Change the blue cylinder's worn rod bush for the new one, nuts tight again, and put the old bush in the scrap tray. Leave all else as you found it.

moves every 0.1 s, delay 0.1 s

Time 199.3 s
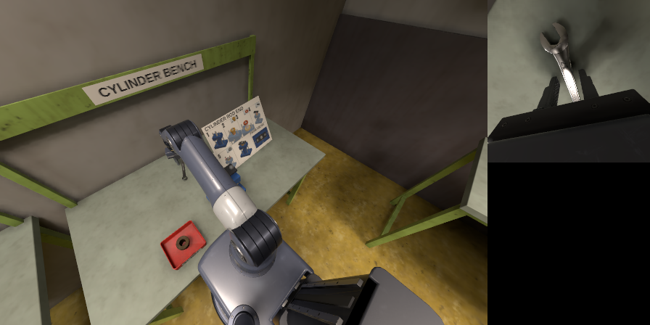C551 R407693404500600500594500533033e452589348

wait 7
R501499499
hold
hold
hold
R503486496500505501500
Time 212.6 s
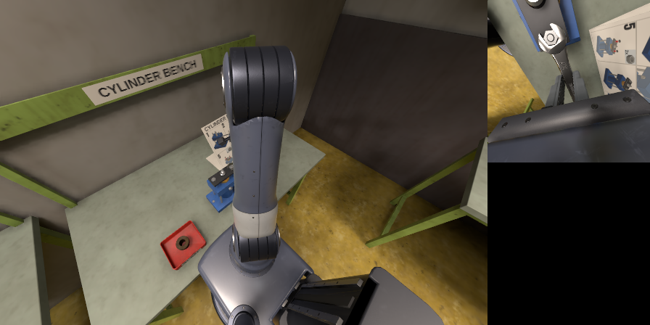C551 R498644371500600501437499577018e504528308

hold
hold
R501499498499498499500
R499499500499494499500
R500500502499495500500
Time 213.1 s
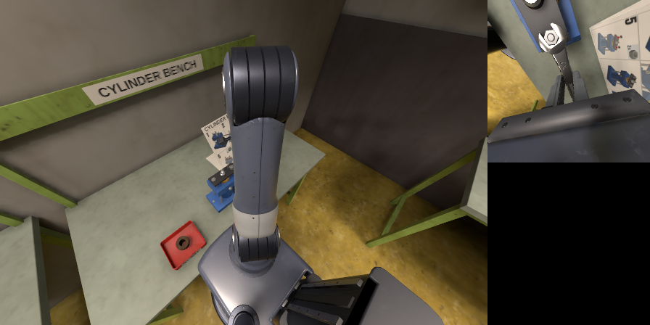C551 R499644370500600501440499580018e505528308

R502500503
R505499505
R506498507
R507498509
R506496508500498499500
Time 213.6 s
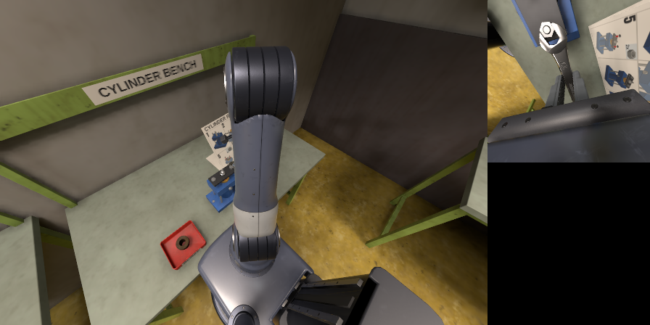C551 R500643373499600500437499577018e505528310

R499487502500492499500
R490478494500483500500
R478475485500471500500
R467477479500461500500
R456480477500454500500
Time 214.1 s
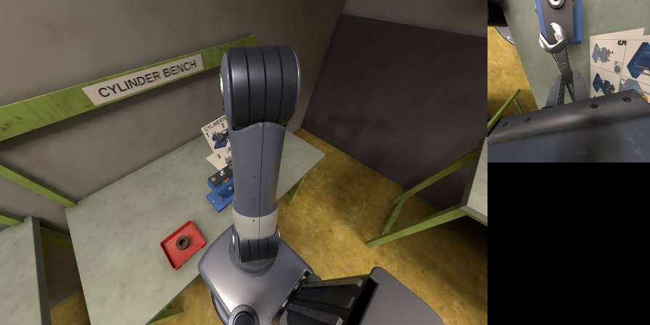C551 R494635371500600500415500552018e504527304

R449482478500450500500
R445488481499449500500
R441495486499447501500
R440504493499446501500
R440510500500447501500
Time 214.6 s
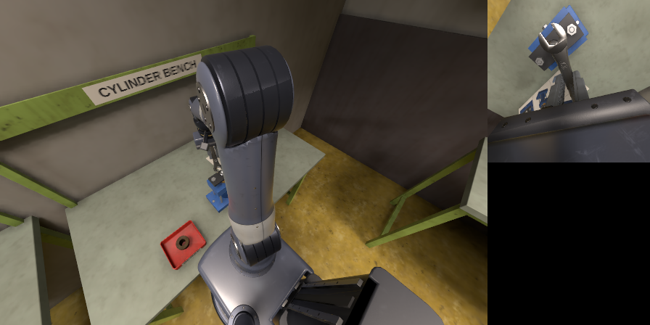C551 R465629361501600500409501460018e499525297

R443517507500448501500
R445523512500447500500
R449530519500447500500
R454534523500447501500
R459536527500448501500
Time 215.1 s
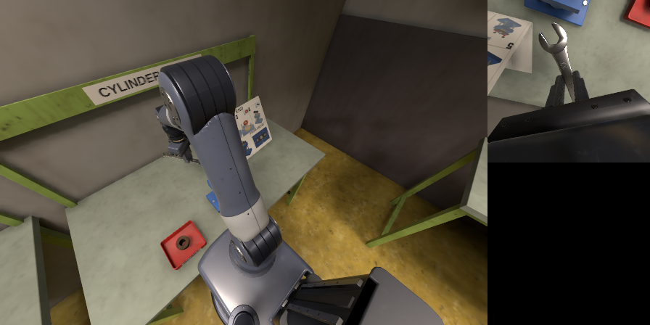C551 R436641367501600500484500401018e482533311

R463538530500447501500
R467540532500447501500
R471542533500448501500
R474543534501448501500
R477542534501450501500
